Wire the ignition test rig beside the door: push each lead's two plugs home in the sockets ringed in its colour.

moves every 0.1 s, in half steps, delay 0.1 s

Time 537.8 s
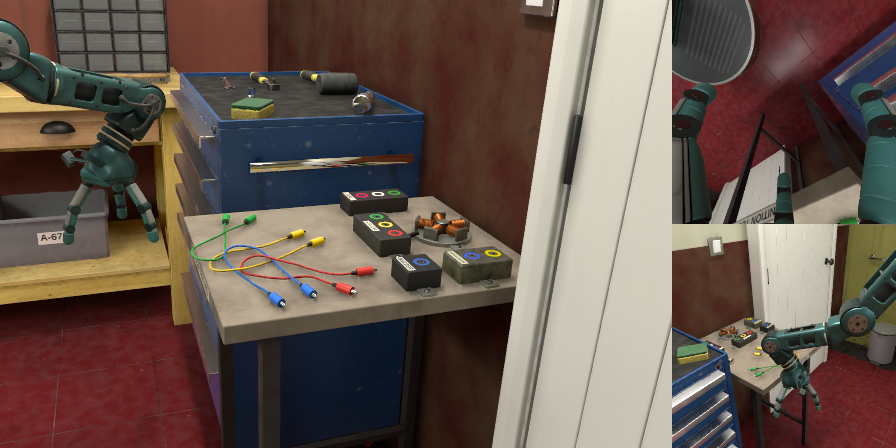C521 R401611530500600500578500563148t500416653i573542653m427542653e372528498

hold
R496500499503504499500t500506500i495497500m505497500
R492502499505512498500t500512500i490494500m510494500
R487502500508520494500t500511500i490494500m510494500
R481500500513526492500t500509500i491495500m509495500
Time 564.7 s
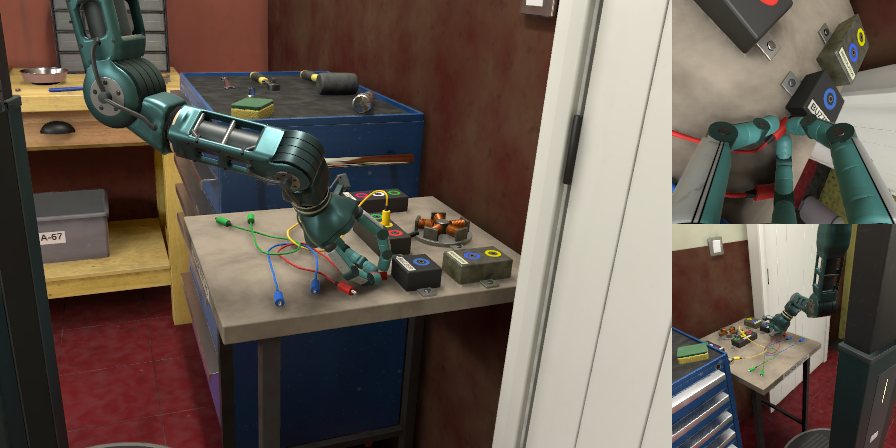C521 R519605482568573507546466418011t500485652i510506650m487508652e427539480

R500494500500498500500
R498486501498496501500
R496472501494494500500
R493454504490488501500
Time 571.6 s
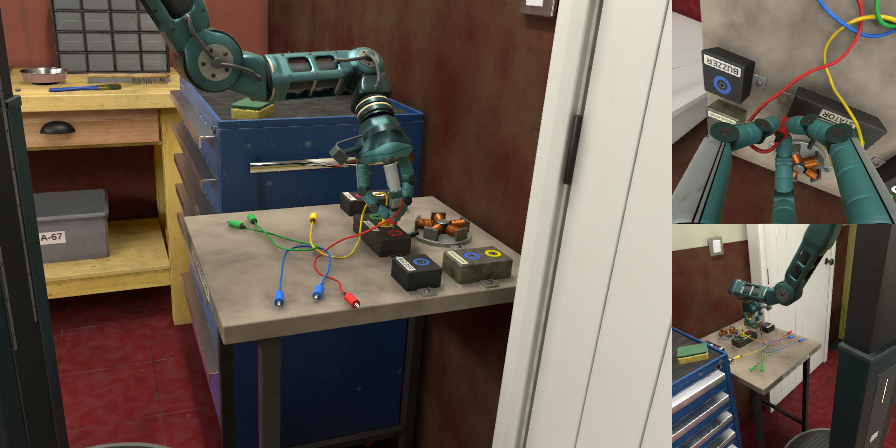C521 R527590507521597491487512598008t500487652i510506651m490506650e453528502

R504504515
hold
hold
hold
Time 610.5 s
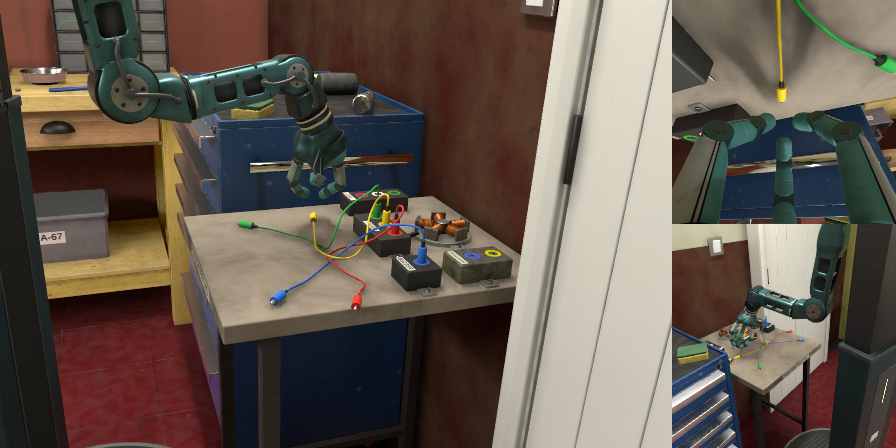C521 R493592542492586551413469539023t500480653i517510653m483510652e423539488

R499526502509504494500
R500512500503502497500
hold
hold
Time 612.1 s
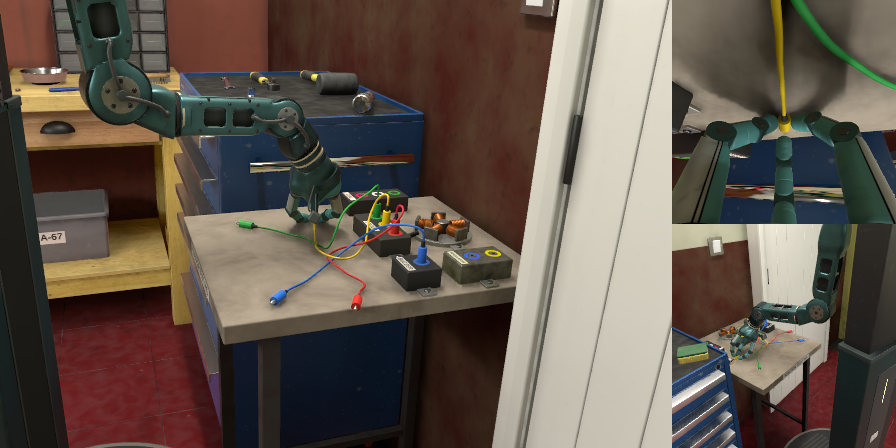C521 R493605544499581559412471538018t500484652i515509653m484509652e421540487

hold
Rt500503499i497498499m503498499
Rt500502500
hold
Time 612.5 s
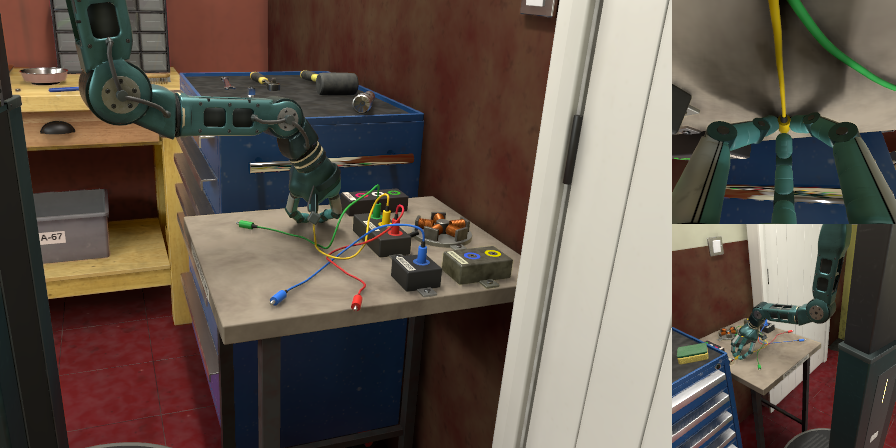C521 R492606544498581559412471538012t500485651i514508652m489506650e421540487

hold
R500492500498498501500
R500480500496496499500
R501458502493494496500
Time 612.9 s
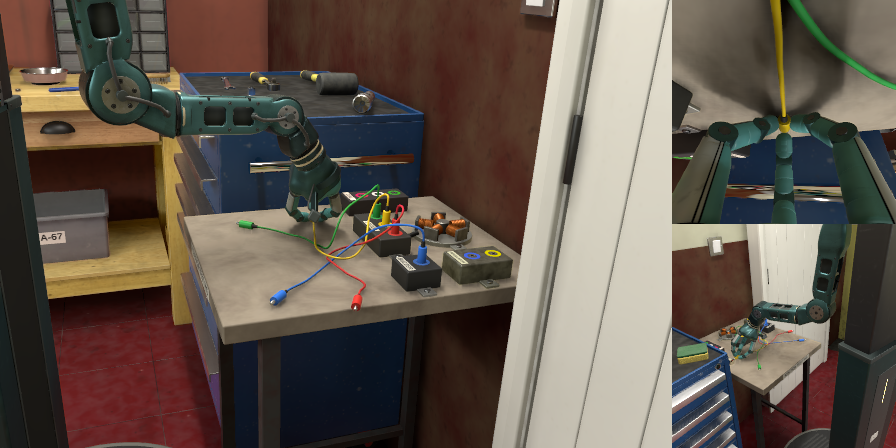C521 R492604544498581558412471537012t500485652i514508652m489506650e421540487

R500438500490492494500
R501414498483486492500
R501398496477482491500
R502394493474480488500
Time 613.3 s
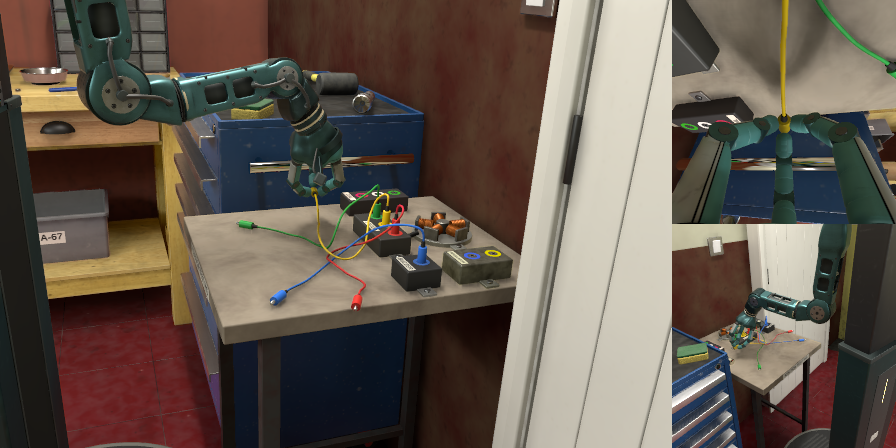C521 R492589543498587549408480532012t500485652i514508652m489506650e420540487

R504398491472478489500
R505408488470476489500t500503499i496497498m501499500
R507420488470476489500
R507436488472478489500t500504498m502499499
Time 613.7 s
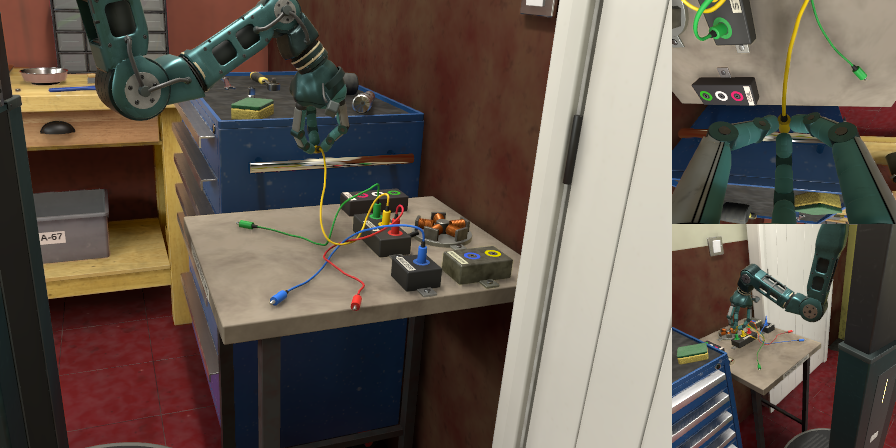C521 R493568540500596529402494519012t500485652i513508652m490506650e426539491

R509452487472478487500i495497498
R512472489472478487500i496497499m501500500
R512490491472478487500t500503499i496497498m499500500
R515510494472478487500i496497498m499500501
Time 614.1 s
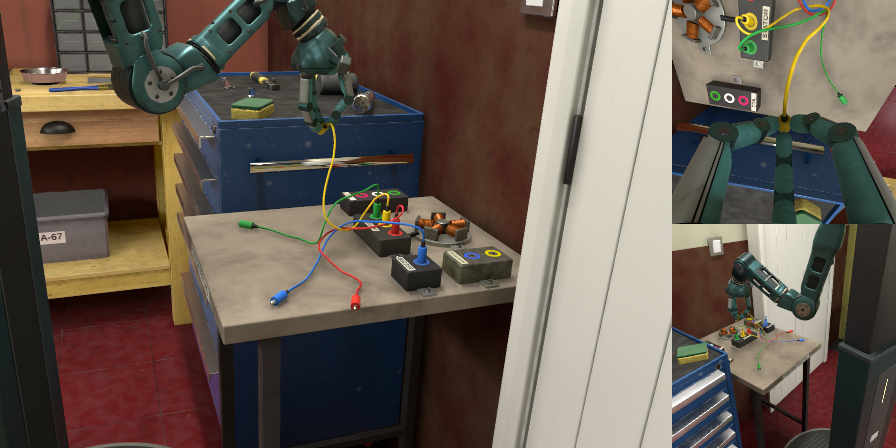C521 R496559537507599509400507503010t500486652i514508653m491505650e431537496

R517530495472478487500i496497498
R518548497473478484500
R519562501473478484500
R520574505475478484500
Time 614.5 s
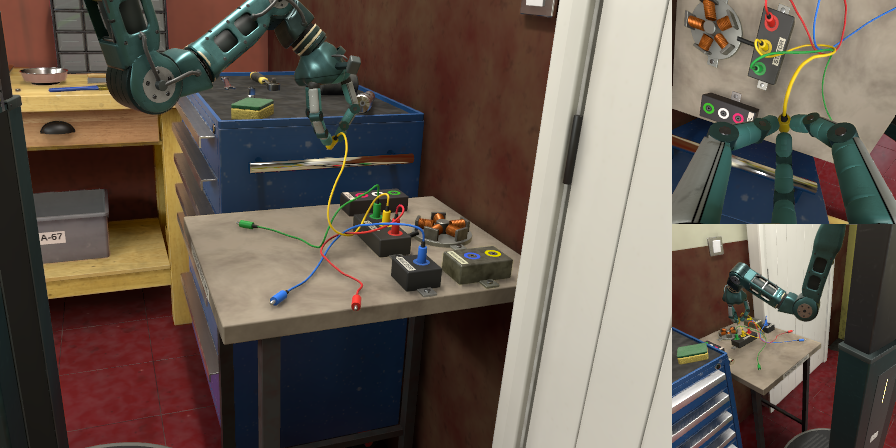C521 R500567536518598489403516483011t500486652i513508653m490506651e429538497

R518584508475478482500
R517594510477478481500
R515600511479478483500i496497497m501499499
R508590508484484488500t500504498i495497497m502499499
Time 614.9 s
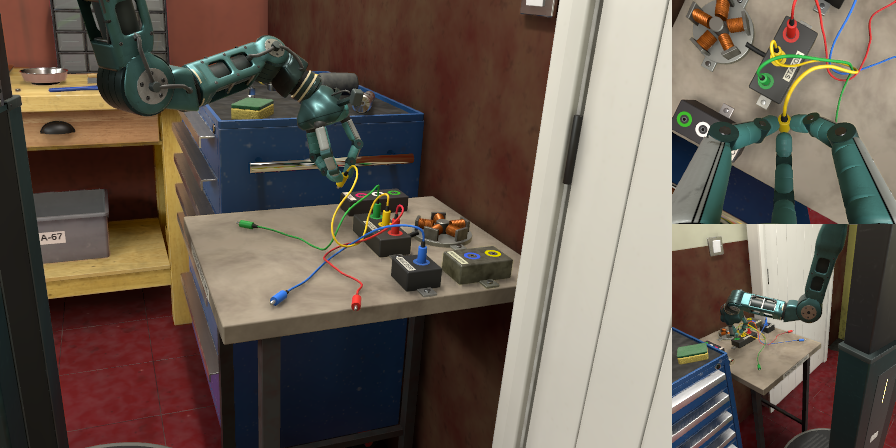C521 R504583537531592476409522466011t500486652i513508653m490506651e426538496

R503572505492490492500
R501552504495494495500
R501536502497496497500
R500520500t500503499i496497498m499500500
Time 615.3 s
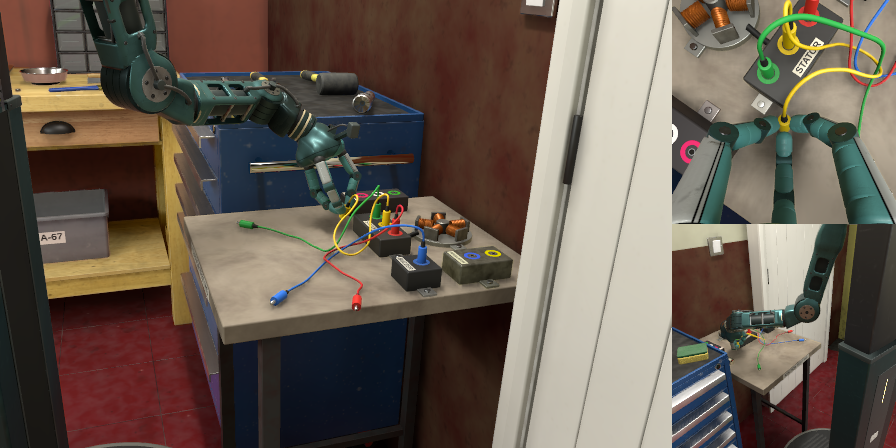C521 R506600538540587470414524455010t500486652i513508652m491505650e426538498

Rt500502499i497498498
hold
hold
hold
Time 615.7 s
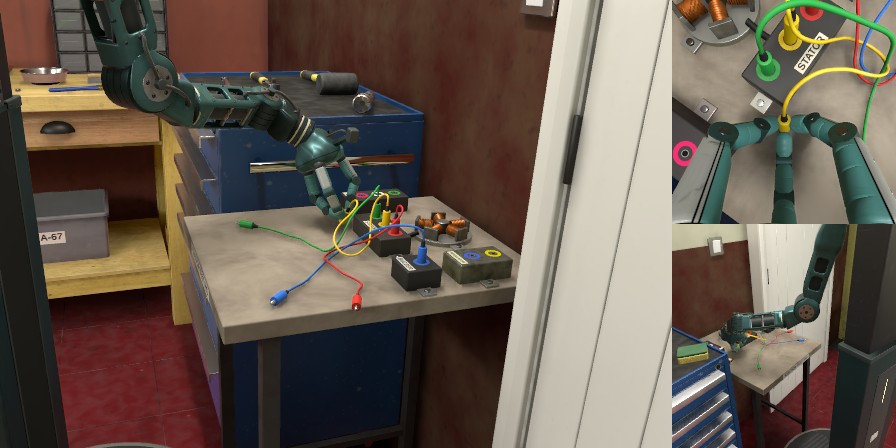C521 R505602538541587471414525455011t500485652i513508652m491505650e427538498

R509500494503500505500
R516500490506500509500
R516500490509500510500i498498499m499501501
R512500491509500510500t500502500i498498500m498501501
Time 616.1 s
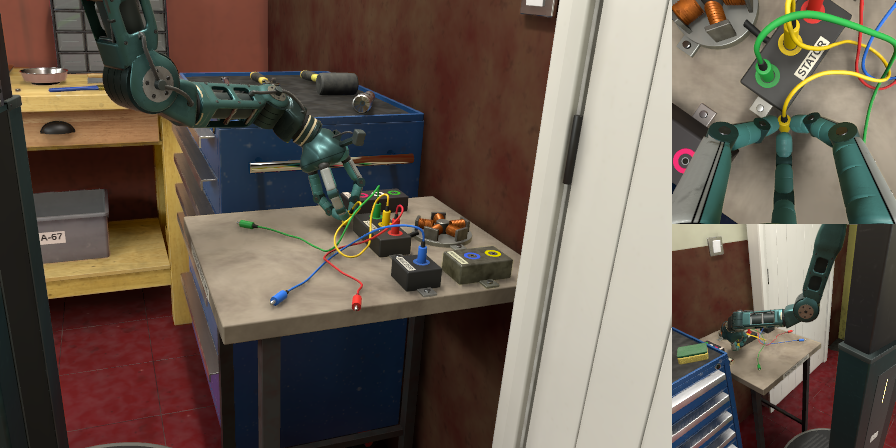C521 R507602537538589473413523456011t500485652i513508652m490506650e427538498

R514498490506500509500t500501500i499499500
R515500488504500507500
R515502488504500507500i500500501m499501501
R517504487504500507500i501500501
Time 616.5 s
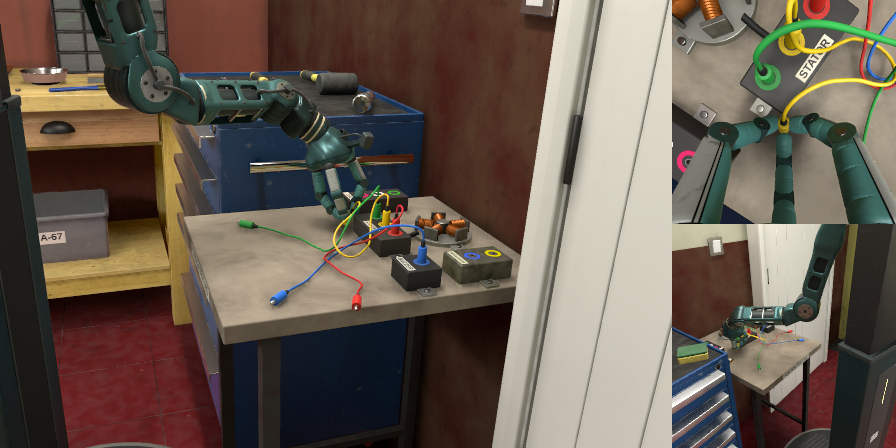C521 R508602537530593479412519457011t500485652i512507651m489506651e428538497

Rm499501501
R502504493500500502500i499499499
hold
hold
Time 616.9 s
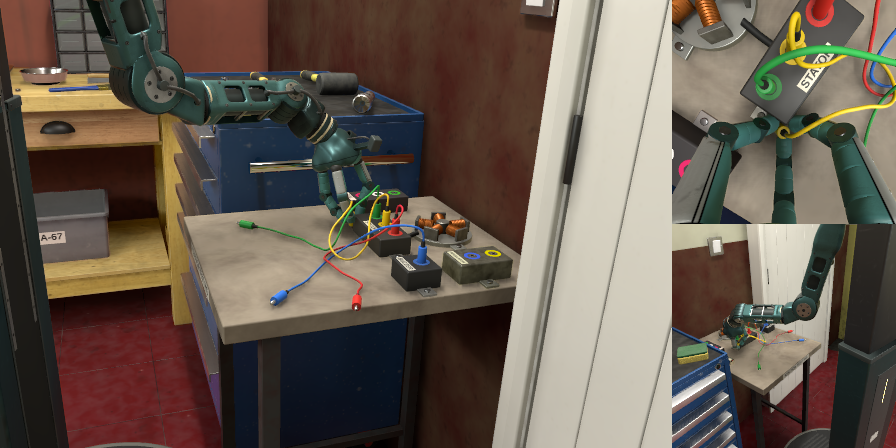C521 R510602536528594481411517457013t500485652i512507652m486508652e430537497

hold
hold
R499502498m502499499
R498504501498500499500
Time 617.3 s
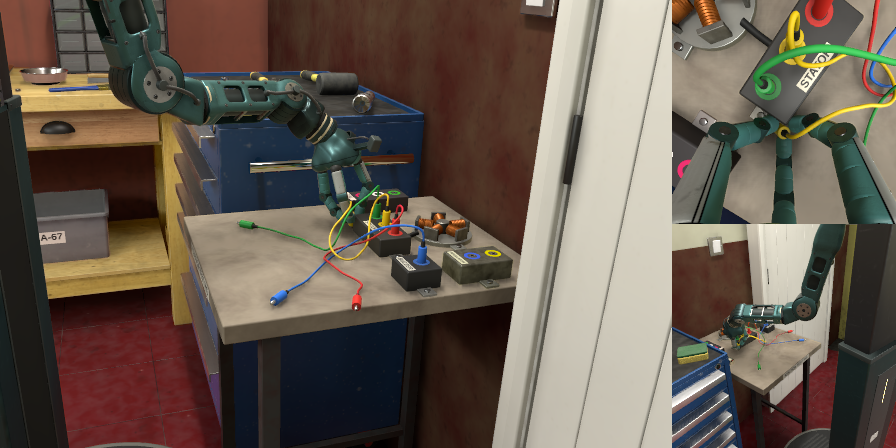C521 R510602536528594480411517457013t500485652i512507652m486508652e430537497

R497504503497498490500i499499500
R496504507498498484500
R496506509498498484500
R496506509498496486500
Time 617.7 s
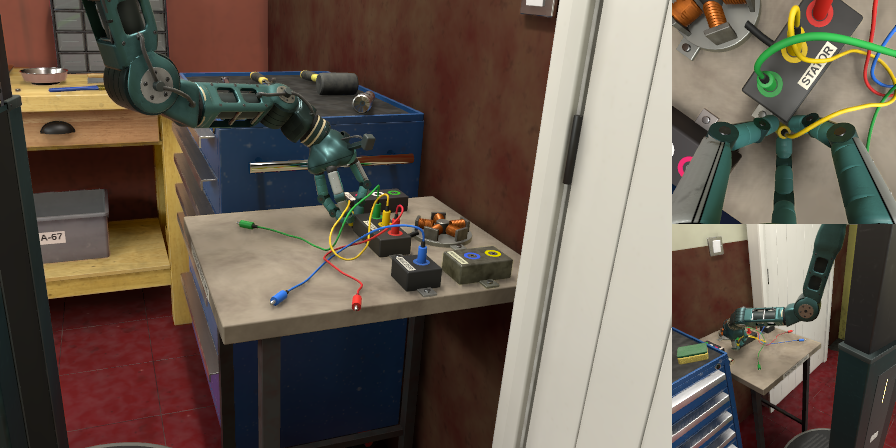C521 R509603536536591479413524456013t500485652i512507652m487507652e428538496

R498504509499496490500
hold
hold
hold
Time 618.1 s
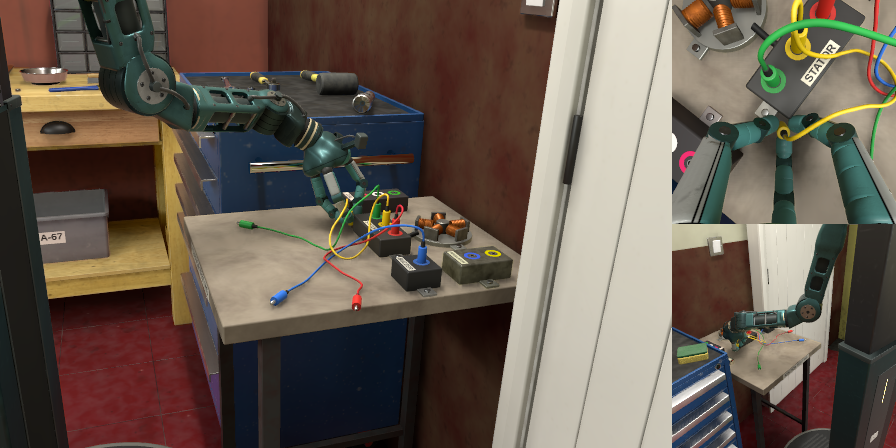C521 R509603537541589479416528454013t500485652i512507652m487507652e427538496

R500498500t500509496i490494494m510494495
R500494500t500520489i477487483m523487484
R498484501501500502500t500527483i469482474m532482474
R496468501502502501500t500522487i475485481m526485480
R491450496503506503500
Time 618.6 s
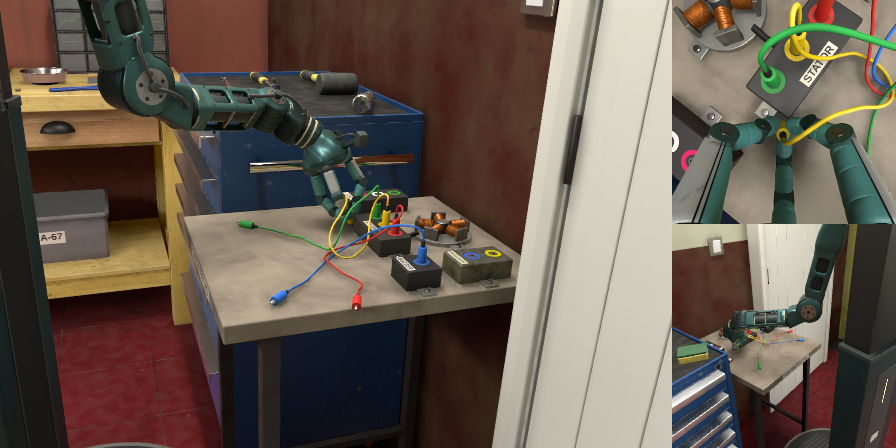C521 R509602537541589479416528454008t500487652i509505650m489507651e426538495

R489434490504510507500
R494428477505518513500
R496428462509526518500t500525484i473484478m529483477
R497436455509528520500t500528482i470483474m532481473
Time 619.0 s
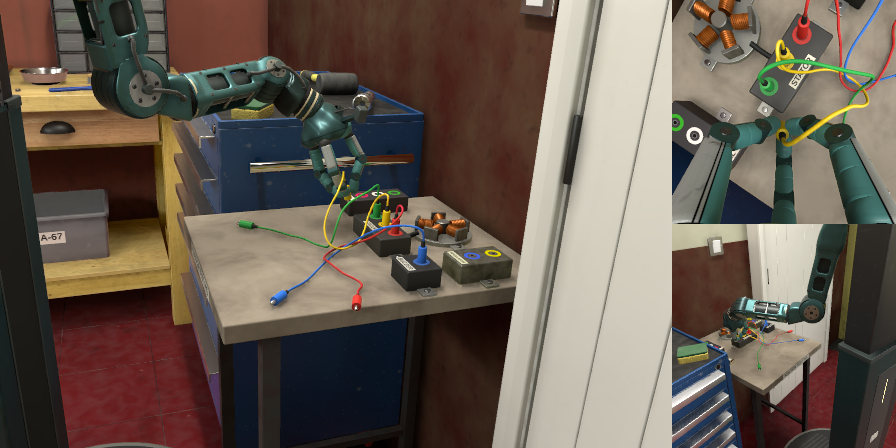C521 R507590536536591480412526460007t500487652i509505650m489506651e425539493

R501446454509530518500t500530479i467481470m535480468
R504454453505534513500
R508462452502536508500
R511468454501536504500t500528481i470483473m533481471
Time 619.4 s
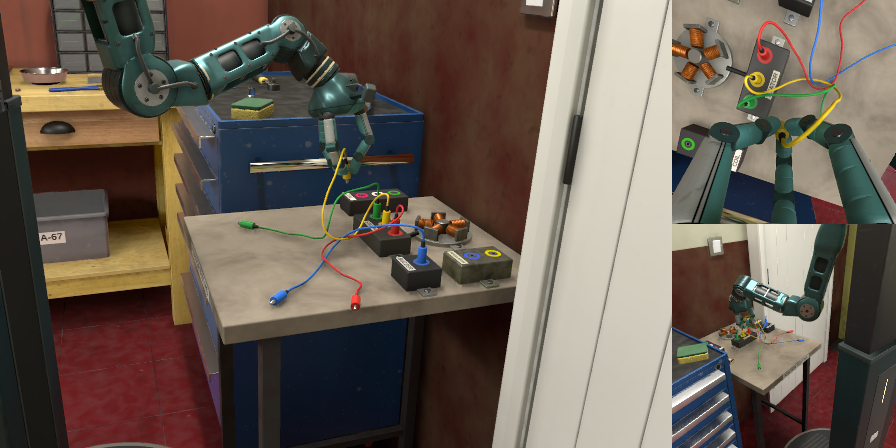C521 R506577526519596481403515482007t500487651i508505650m489506651e428538494

R515472455500536502500t500525484i473484478m530483476
R526472450500538502500t500522487i477487482m526485481
R540472448500536500500
R564472451498528500500
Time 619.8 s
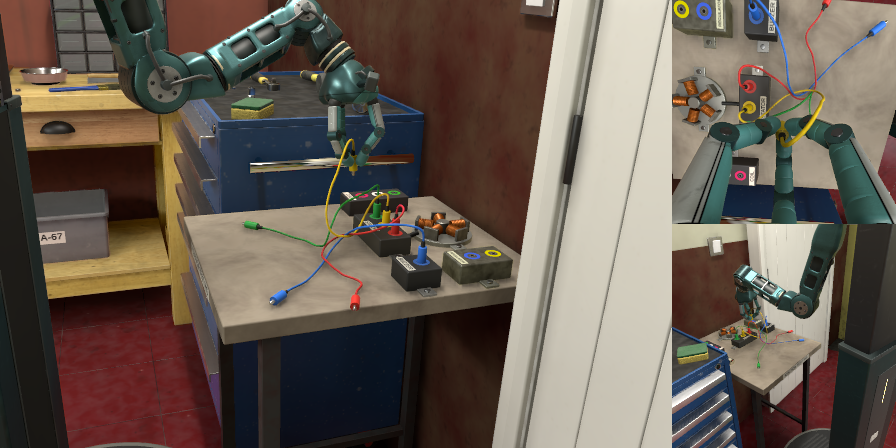C521 R510569514509597478402512514007t500487651i508505650m489506651e434537496

R584472456498520501500
R593472461498512501500t500523486i475486481m528484479
R596474465500508500500t500526483i472484476m531482474
R599474468500504500500t500529480i469482472m534481470
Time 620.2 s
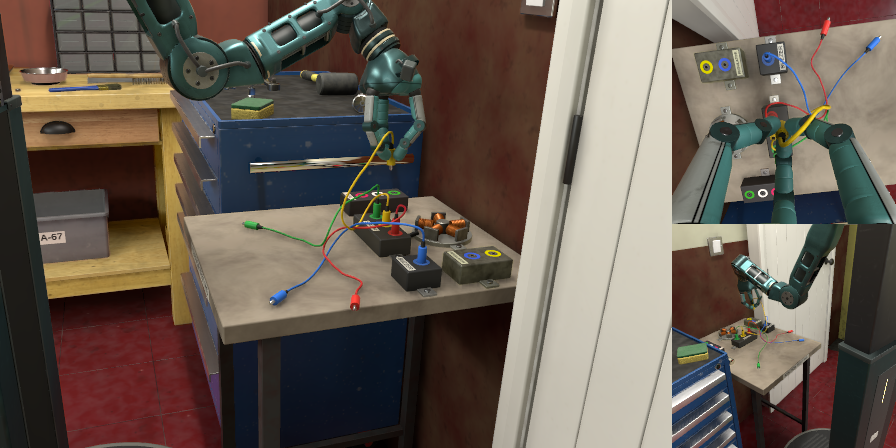C521 R526563504504597476405511530007t500487651i508505650m489506651e450531498

R598476471499498502500t500530479i468481470m535480468
R598478473499494504500
R599478476499490504500
R590480481499488504500
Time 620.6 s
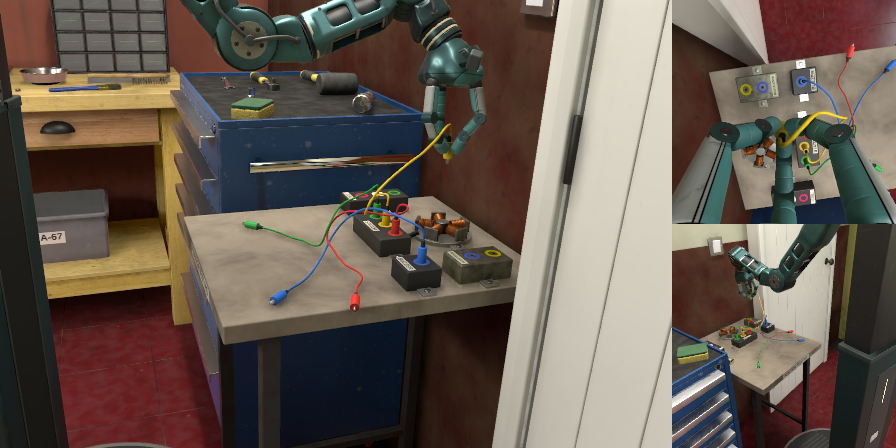C521 R548558497501597476405509530007t500487651i508505650m489506651e469519499

R575484487502488506500
R556490492501490504500
R539492492501492502500
R520496497
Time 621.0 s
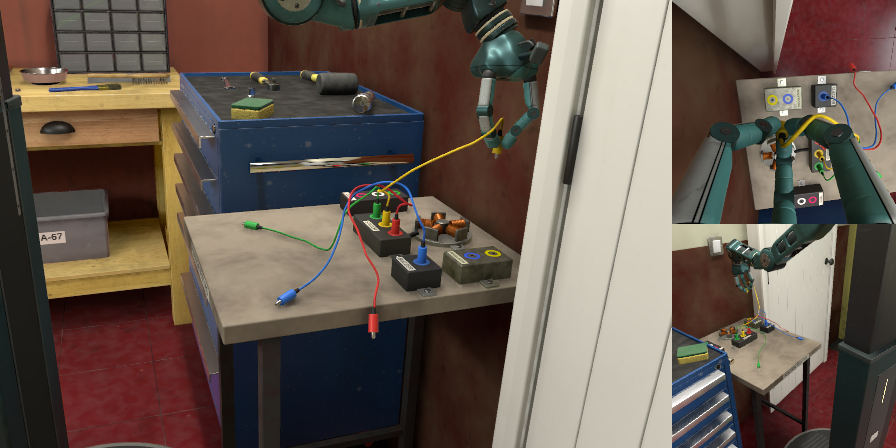C521 R565555493498597476403504522007t500487651i508505650m489506651e484502498

Rt500528481i470483473m533481471
Rt500523486i476486481m527484479
Rt500521487i477487482m526485481
hold
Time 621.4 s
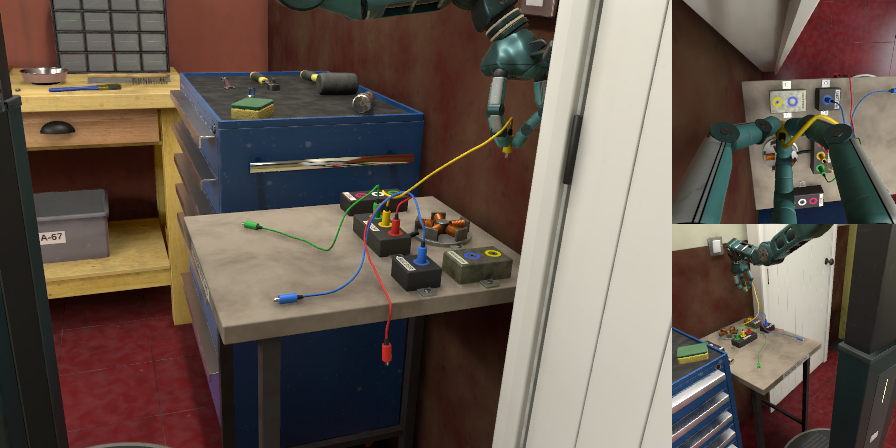C521 R567554493499597476402504521007t500487651i508505650m489506651e486499497

Rt500522487
hold
hold
hold
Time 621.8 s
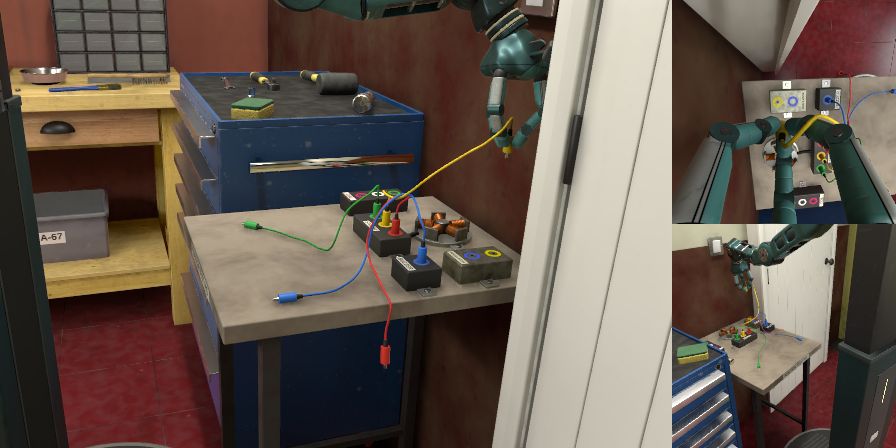C521 R567554493499597476402504521007t500487651i509505650m489506651e486499497

hold
hold
hold
hold
